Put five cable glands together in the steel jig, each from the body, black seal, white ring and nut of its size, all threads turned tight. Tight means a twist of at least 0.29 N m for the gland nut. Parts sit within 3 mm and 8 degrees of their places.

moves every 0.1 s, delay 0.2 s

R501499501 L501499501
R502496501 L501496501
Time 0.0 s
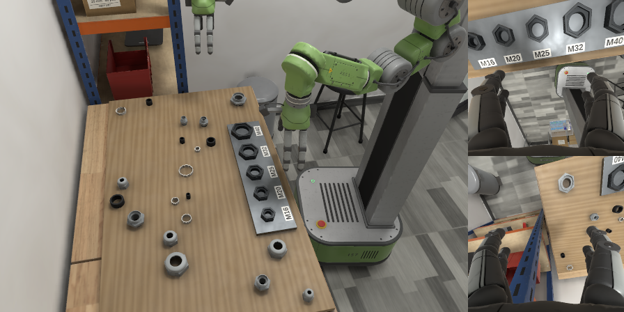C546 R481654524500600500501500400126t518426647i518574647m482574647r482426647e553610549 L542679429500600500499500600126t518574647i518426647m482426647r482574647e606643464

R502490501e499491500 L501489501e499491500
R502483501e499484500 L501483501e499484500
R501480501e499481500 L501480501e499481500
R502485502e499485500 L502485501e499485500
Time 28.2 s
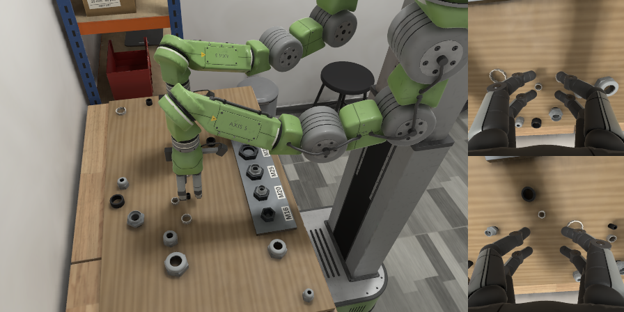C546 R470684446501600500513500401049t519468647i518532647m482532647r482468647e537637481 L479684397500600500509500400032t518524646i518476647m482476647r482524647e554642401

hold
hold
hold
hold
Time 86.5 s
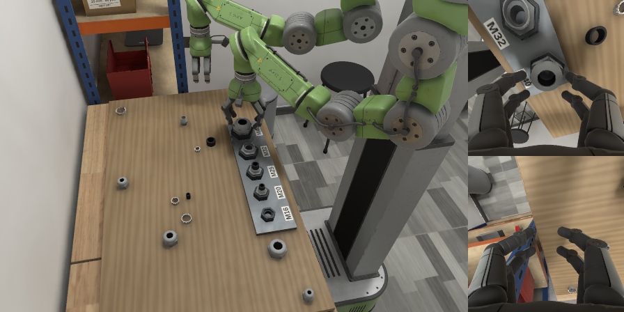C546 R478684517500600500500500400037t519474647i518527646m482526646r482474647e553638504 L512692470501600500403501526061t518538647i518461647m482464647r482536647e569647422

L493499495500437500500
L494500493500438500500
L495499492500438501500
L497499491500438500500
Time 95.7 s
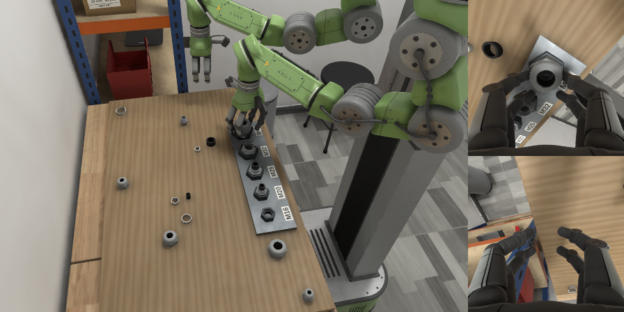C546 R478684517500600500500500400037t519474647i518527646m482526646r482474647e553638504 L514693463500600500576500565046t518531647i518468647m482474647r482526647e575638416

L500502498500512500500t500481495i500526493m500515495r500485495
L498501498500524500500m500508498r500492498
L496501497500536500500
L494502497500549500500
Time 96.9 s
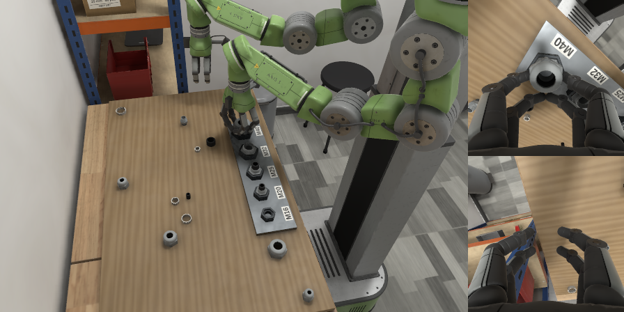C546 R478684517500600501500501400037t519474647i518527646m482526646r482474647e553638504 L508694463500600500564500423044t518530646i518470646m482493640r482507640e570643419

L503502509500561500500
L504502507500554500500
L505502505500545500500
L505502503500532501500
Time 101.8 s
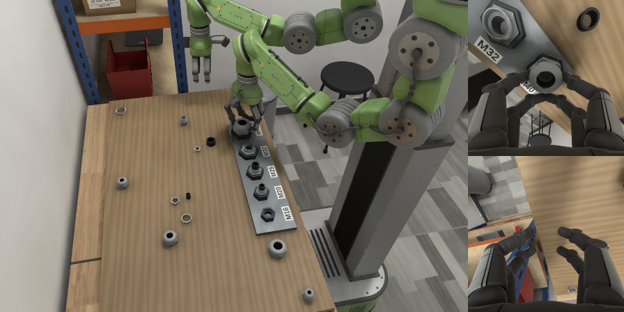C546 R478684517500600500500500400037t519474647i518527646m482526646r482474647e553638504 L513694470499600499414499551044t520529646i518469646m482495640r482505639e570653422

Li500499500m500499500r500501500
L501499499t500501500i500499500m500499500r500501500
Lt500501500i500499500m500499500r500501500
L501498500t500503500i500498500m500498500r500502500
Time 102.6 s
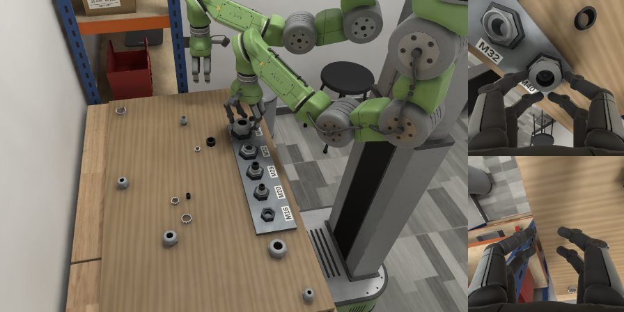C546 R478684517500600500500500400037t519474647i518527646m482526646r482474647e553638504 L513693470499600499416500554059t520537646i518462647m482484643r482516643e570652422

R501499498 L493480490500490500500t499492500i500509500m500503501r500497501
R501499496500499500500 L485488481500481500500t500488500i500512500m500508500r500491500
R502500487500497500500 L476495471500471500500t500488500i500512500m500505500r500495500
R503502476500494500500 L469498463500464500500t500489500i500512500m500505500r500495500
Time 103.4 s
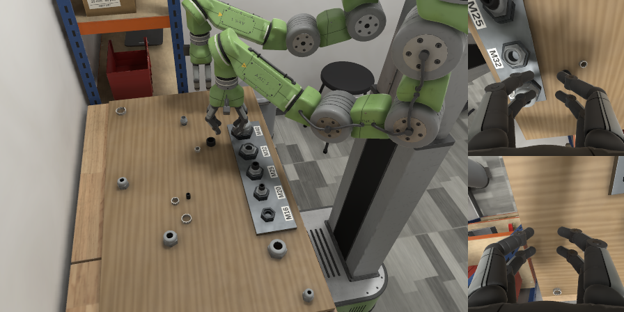C546 R479685505500600501511501401037t519474647i518527646m482526646r482474647e554639501 L498685452500600499400500494035t518524647i518473647m482476646r482524646e564645419

R506506434499482500500 L464499451500456501500t500499500i500501500m500501500r500499500
R506506433499482500500 L464500450500456501500t500501500i500501500m500499500
R506505436499483500500e493500485 L465500449499456501500m500497501r500503501
R506505442499485500500 L465500449499456501500
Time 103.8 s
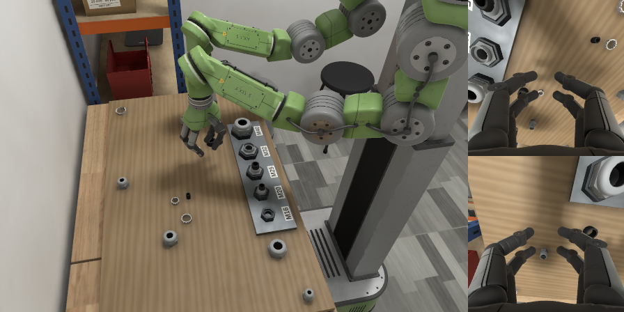C546 R481688479500600501536501407037t519474647i518527646m482526646r482474647e555641496 L482685432501600500424501435027t518521646i518478646m482480646r482521646e556641414

R505505454498488500500 L468502451500457501500
R504507468498491500500 L471507453500460501500
R502510483499495500500 L477514462499468501500
R501513493 L484519473499477501500
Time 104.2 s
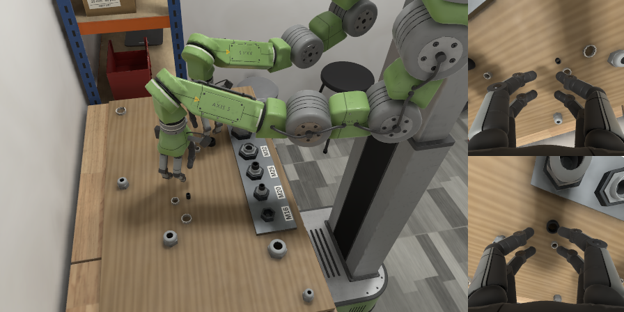C546 R484690457500600501554501416037t519474647i518527646m482526646r482474647e552641490 L468686410501600501477501403030t518523646i518477646m482477646r482523646e545636407

R501512499 L492521486499486501500
R502507501 L497520495
R501503501 L500515500500499501500
L501508501
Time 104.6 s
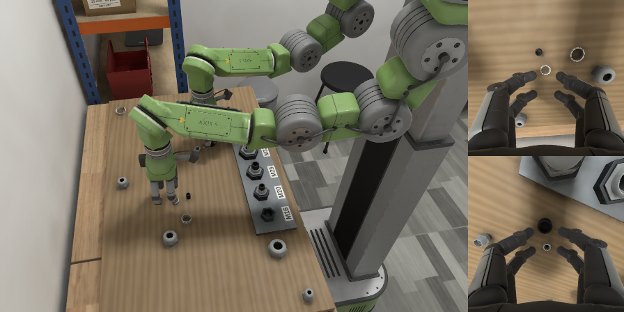C546 R484695454500600501556500417037t519474647i518527646m482526646r482474647e552643489 L462694400501600500507500400030t518523646i518477646m482477646r482523646e539635402

L501503500
hold
hold
hold
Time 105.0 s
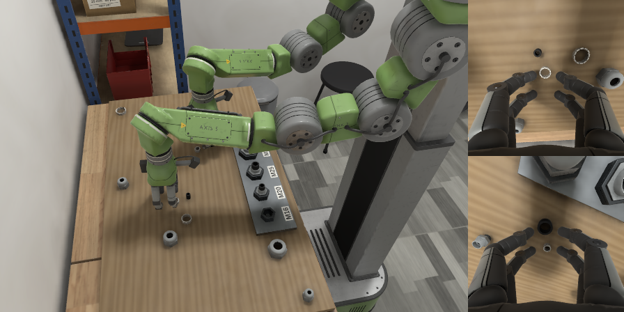C546 R484696454500600500556500417037t519474647i518527646m482526646r482474647e552644489 L462698400500600500507500400030t518523646i518477646m482477646r482523646e539637402

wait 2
L502499501
R502500501 L502499502
hold
R501499501
hold
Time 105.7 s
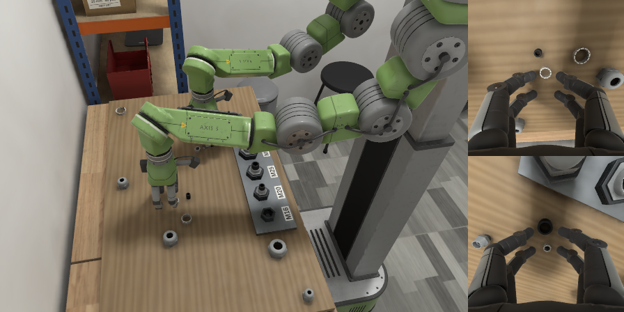C546 R484696454500600500556500417037t519474647i518527646m482526646r482474647e552644489 L462698400500600500507500400030t518523646i518477646m482477646r482523646e539637402

hold
L501501500
L501503500
L500506500
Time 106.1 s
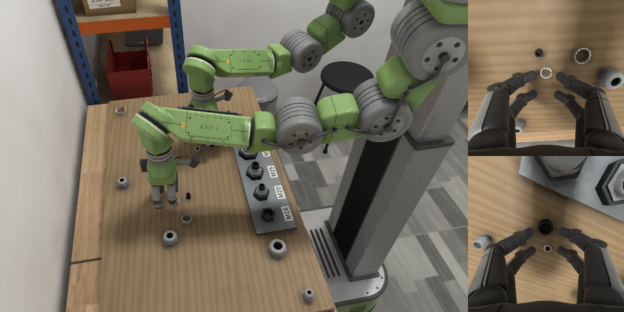C546 R484696454500600500556500417037t519474647i518527646m482526646r482474647e552644489 L462698400500600500507500400030t518523646i518477646m482477646r482523646e539637402

L500507500
L501507500
L501504500t500498500i500502500m500502500r500498500
L501502500t500493500i500507500m500508500r500492500
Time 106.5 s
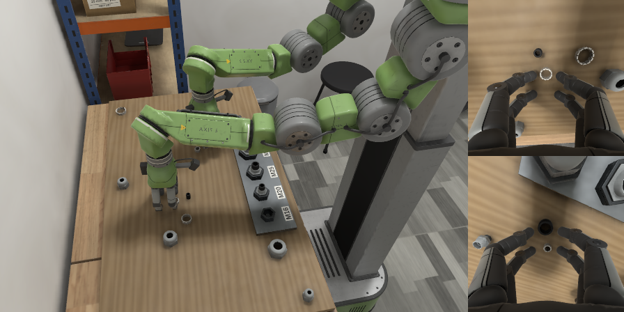C546 R484696454500600500556500417037t519474647i518527646m482526646r482474647e552644489 L462700400500600500507500400030t518523646i518477646m482477646r482523646e539638402

L501501500t500489500i500511500m500512500r500489500
Lt500499500i500501500m500502500r500498500
Lt500497499i500507498m500506498r500494498
Lt500496498i500508497m500506497r500494497
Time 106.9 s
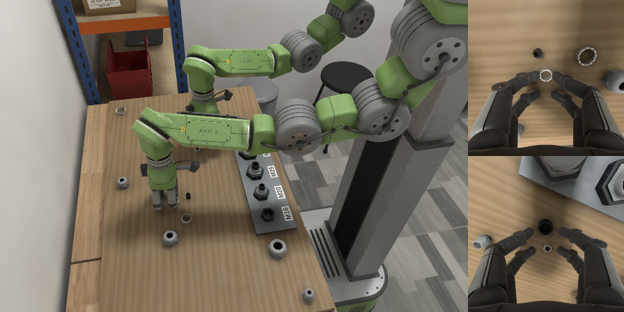C546 R484696454500600500556500417037t519474647i518527646m482526646r482474647e552644489 L462701400500600500507500400017t518516647i518483647m482485647r482515647e539638402

Lt500494498m500507497
Li500507498r500496499
hold
L502496501m500501500
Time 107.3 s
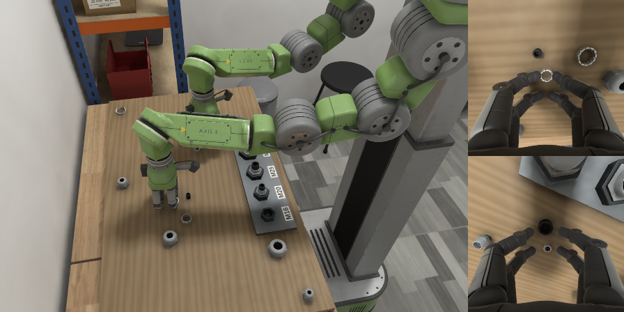C546 R484696454500600500556500417037t519474647i518527646m482526646r482474647e552644489 L462702400500600500507500400016t518517646i518484646m482491644r482510644e539638402

L502491501r500499500
L503481500
L505473500
L514473501
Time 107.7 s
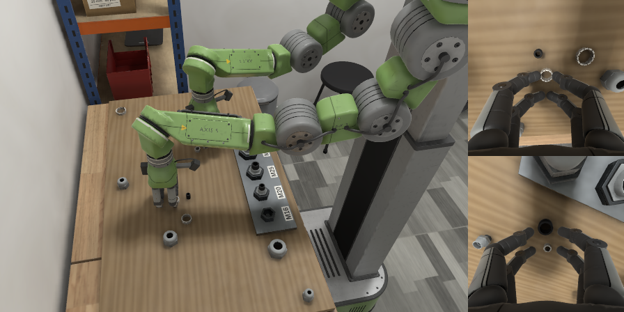C546 R484696454500600500556500417037t519474647i518527646m482526646r482474647e552644489 L462699400500600500507500400016t518516646i518484646m482492644r482509644e539638402

L526479502
L540486503
L552491504
L560493504
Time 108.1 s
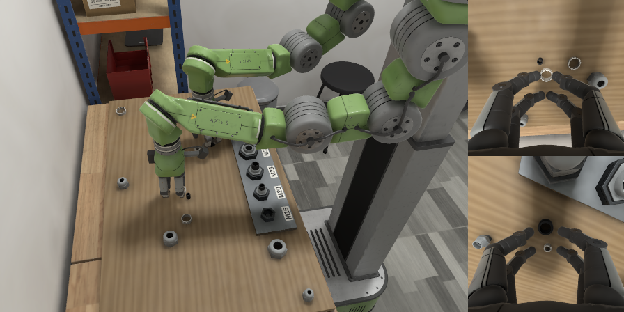C546 R484696454500600500556500417037t519474647i518527646m482526646r482474647e552644489 L469690401499600500507500400016t518516646i518484646m482492644r482508644e545636402

L564494504500499499500
L564494504
L563495504
L556495504e550503500
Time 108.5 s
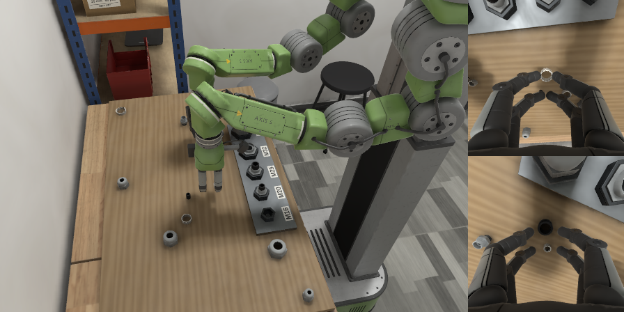C546 R484696454500600500556500417037t519474647i518527646m482526646r482474647e552644489 L493687403499600500508500400016t518516646i518484646m482492644r482508644e567640403

L549496504e542505499
L535500502
L522503501
L511505501
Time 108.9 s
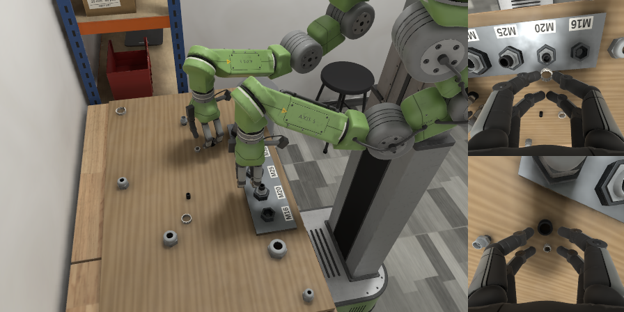C546 R484696454500600500556500417037t519474647i518527646m482526646r482474647e552644489 L515684405499600500508500400016t518516646i518484646m482492644r482508644e588642403

L504505501
hold
hold
hold
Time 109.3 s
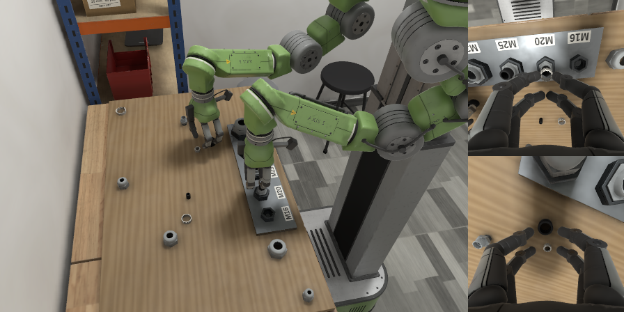C546 R484696454500600500556500417037t519474647i518527646m482526646r482474647e552644489 L519686405500600500508500400016t518516646i518484646m482492644r482508644e594642403

L502501501
R501500500 L501503501
R501502500 L501506501
R501504501e501497501 L501507500e500509500
R500506501e501499501 L501507500e500506500
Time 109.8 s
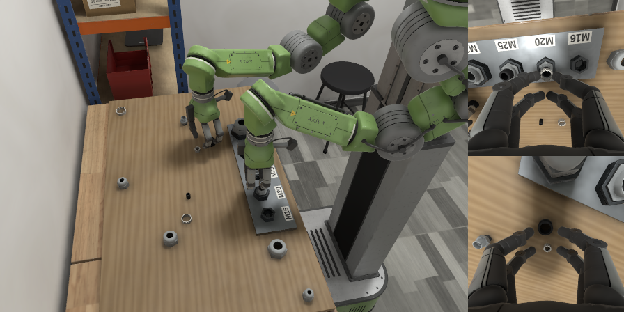C546 R484696454500600500556500417037t519474647i518527646m482526646r482474647e552644489 L519687405500600500508500400016t518516646i518484646m482492644r482508644e594643403

R501508501 L501507500
R501507500 L501507501
R501505500 L501506501
L501504500
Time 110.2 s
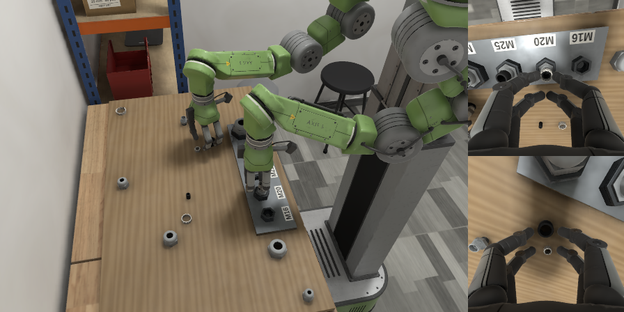C546 R484698454500600500556500417037t519474647i518527646m482526646r482474647e552644489 L519690405500600500508500400016t518516646i518484646m482492644r482508644e594645403

hold
hold
hold
R500500500t500505500i500495500m500495500r500506500 Lt500497499i500504499
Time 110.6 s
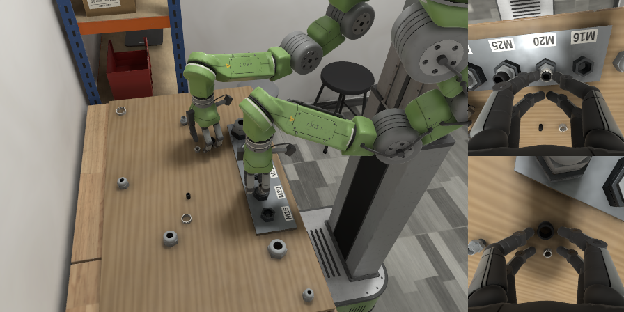C546 R484700454500600500556500417037t519474647i518527646m482526646r482474647e552645489 L519691405500600500508500400016t518516646i518484646m482492644r482508644e594645403

R500501500t500511500i500489500m500489500r500512500 L501500500t500499500i500501500
Rt500512500i500488500m500489500r500513500 Lt500501500i500499500m500499500r500501500
Rt500502500i500498500m500498500r500502499 L502499501t500502500i500498500m500498500r500502500
Rt500502498i500495497m500498498r500503497 Lt500503500i500498500m500497500r500503500
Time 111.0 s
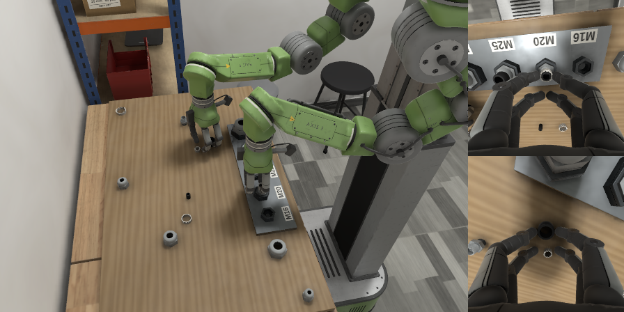C546 R484700454500600500556500417025t519480647i518521647m482520647r482481647e552645489 L519691405500600500508500400017t518517646i518483646m482492644r482508644e594645403

Rt500505496i500490495m500494496r500506496 L501498500t500503500i500497500m500496500r500504500
Rt500508496i500488495m500491496r500510496 L500496500m500494501r500506501
Ri500490497r500507498 L498494500i500498500m500492502r500508502
R501496500t500508498i500490497m500495499r500505499 L491494499t500501500m500492502r500508502
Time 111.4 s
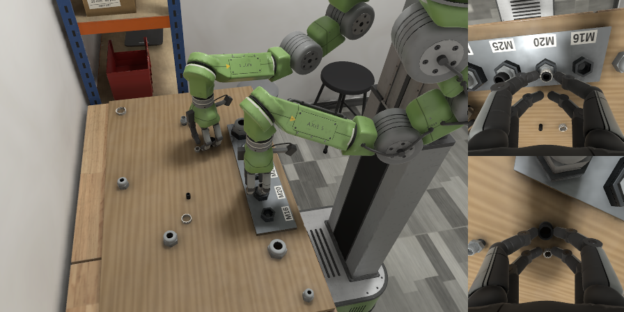C546 R484700454500600500556500417021t519481646i518519645m482514644r482487644e552645489 L519691405500600500508500400023t518520646i518481646m482489644r482512644e594645403

R501491500 L482495497t500503500i500497500m500492502r500508501
R502482500499499500500t500508498i500490497m500498500r500502500 L468493494t500505500i500495500m500492501r500508501e466500501
R505474499500498500500i500489497m500498500r500502500 L455490492i500495500e454498500
R514474494500495500500 L446488490m500496500e445495499
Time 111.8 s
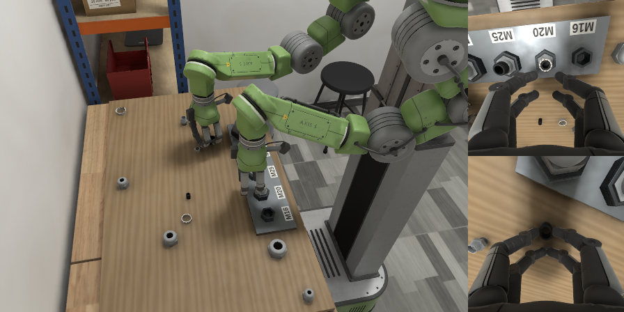C546 R484698454500600500556500417018t519484645i518517645m482508642r482493643e552645489 L513689404500600500508500400028t518522646i518478646m482480646r482521646e590644403

R524479488500491500500t500508498i500488497m500497500r500503499 L444487490499500501500r500502500
R537486482500487500500 L448488491
R546491478500484500500 L456489492
R549495478500484499500 L469494495
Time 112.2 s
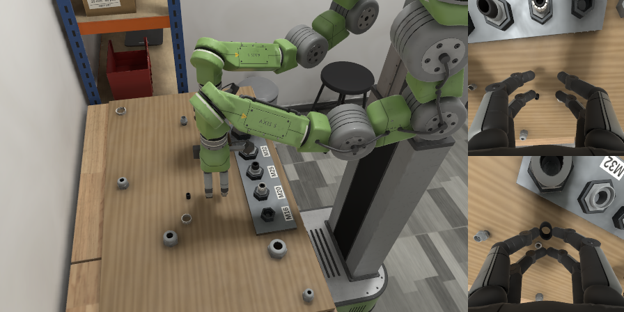C546 R491688451499600500564500423017t519484646i518517646m482508643r482494643e555640490 L491685400501600500508500400035t518525646i518474646m482475646r482525646e568642402

R546496480500485499500e517505506 L482498497e487497499
R534499485500488499500e508504503 L492503499e492502499
R522503490500492499500 L497504500
R510504495 L500503500
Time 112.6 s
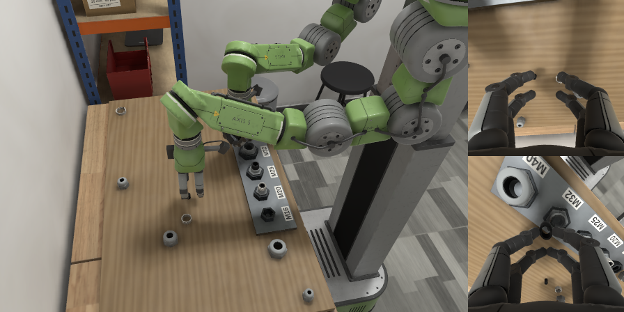C546 R509686442499600500579501439016t519484646i518517646m482507643r482494643e565641493 L479683397500600499508499400035t518525646i518474646m482475646r482526646e555638401

R504505498
hold
hold
hold
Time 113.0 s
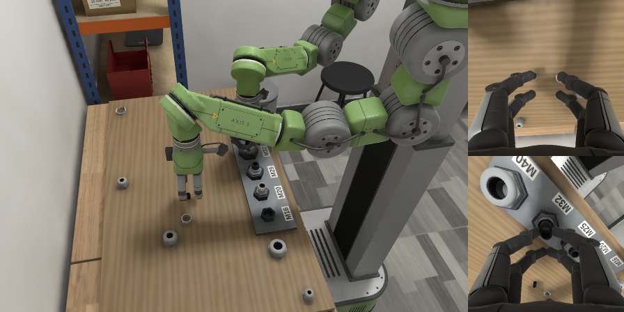C546 R513688440500600500582500443016t519484646i518517646m482507643r482494643e566642493 L479684397500600499508499400035t518525646i518474646m482475646r482526646e554639401

R501501501
R501502501
R500503501500502501500
R500503501500506501500
R500503502500512500500
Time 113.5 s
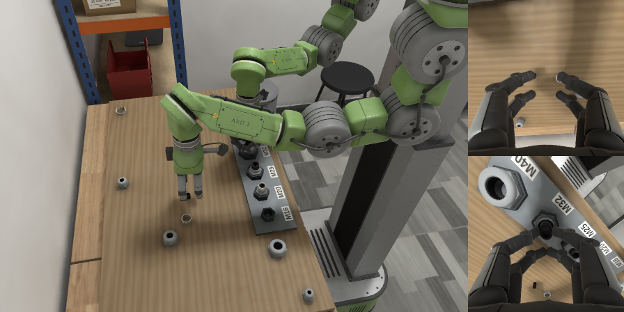C546 R513688440500600500582500442016t519484646i518517646m482507643r482494643e567642493 L479684397500600499508499400035t518525646i518474646m482475646r482526646e554639401

R500503502500517500500
R499503503500519500500
R499502503500519500500
R499502503500520500500
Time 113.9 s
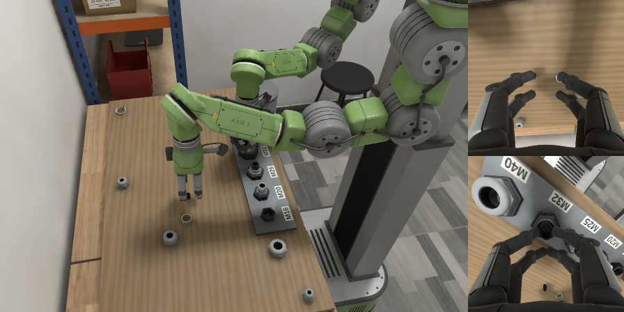C546 R513690441500600500570500428016t519484646i518517646m482507643r482494643e567644494 L479684397500600499508499400035t518525646i518474646m482475646r482526646e554639401

R499503503500520500500
R499503503500520500500
R500503503500520500500
R500503504500519500500
